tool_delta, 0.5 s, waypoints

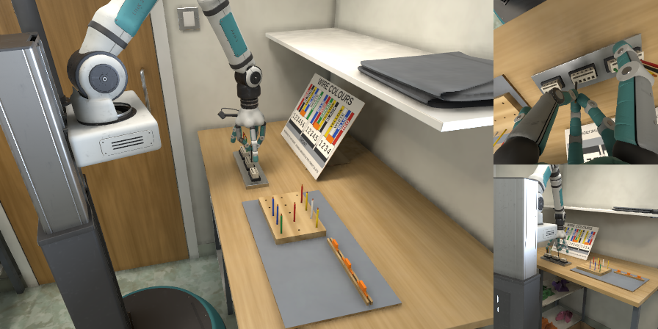R -7 525 1094, 0 100 -1, 89 0 45, 1, tips 0 -7 146, 89 -29 145, 5 7 147, -6 8 147, -89 -29 145. Base. Camera 630, -2 48 88, 100 4 0

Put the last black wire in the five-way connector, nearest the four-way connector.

R501500505500500500499t500504498i500500500m497497498r503495497l500500500
